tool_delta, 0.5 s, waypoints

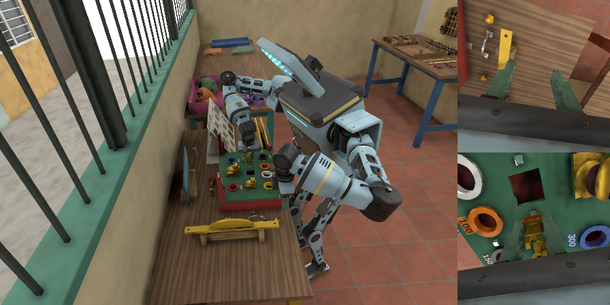R 37 935 1215, 1 100 0, -100 1 -1, 26. L 142 764 731, 0 100 0, 3 0 -100, 51. Base. Camera 1065, -5 58 81, 100 8 0

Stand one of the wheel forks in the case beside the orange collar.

R500501512500500502475 L500500499499500501500 B500500500
